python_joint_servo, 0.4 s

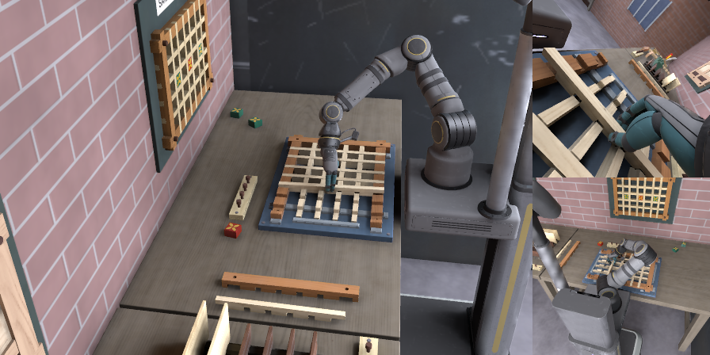R joints 64 51 74 119 -17 44 -80, 395 90 35, 1 0 -100, -5 100 0, 8, tips 13 29 104, 16 50 105, 4 50 105. Torso joints 521. Base. Camera 275 1659 1072, 17 -83 -54, -98 -18 -2
arm.servo_j([1.116, 0.892, 1.285, 2.069, -0.291, 0.773, -1.390])
arm.gripper.move(0.008)
arm.move_thumb(0.013, 0.029, 0.104)
arm.move_index(0.016, 0.050, 0.105)
arm.move_middle(0.004, 0.050, 0.105)
torso.move(0.521)
base.move(0.000, 0.000, 0.000)

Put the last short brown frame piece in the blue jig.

arm.servo_j([1.088, 0.917, 1.241, 2.071, -0.313, 0.741, -1.397])
arm.gripper.move(0.000)
arm.move_thumb(0.017, 0.060, 0.088)
arm.move_index(0.017, 0.030, 0.095)
arm.move_middle(0.004, 0.037, 0.099)
